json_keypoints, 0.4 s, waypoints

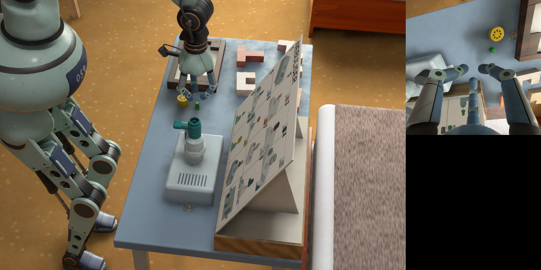R 415 -56 107, -1 0 -100, 64 77 -1, 23, tips 0 -19 147, 16 9 147, -17 9 147. Base. Camera 690 -1358 1237, -14 71 -69, 98 18 -1
{"arm": {"points": [416.6, -55.4, 226.8, 401.7, -72.1, 107.0, 428.8, -39.2, 106.6], "thumb": [0.0, -19.4, 147.0], "index": [16.5, 9.4, 146.7], "middle": [-17.0, 9.5, 146.5]}, "base": [0.0, 0.0, 0.000]}

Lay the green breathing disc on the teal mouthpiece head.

{"arm": {"points": [405.9, -0.5, 177.9, 390.7, -16.9, 58.0, 419.6, 15.5, 57.8], "thumb": [0.0, -19.3, 147.2], "index": [16.6, 9.3, 146.9], "middle": [-17.4, 9.6, 146.7]}}
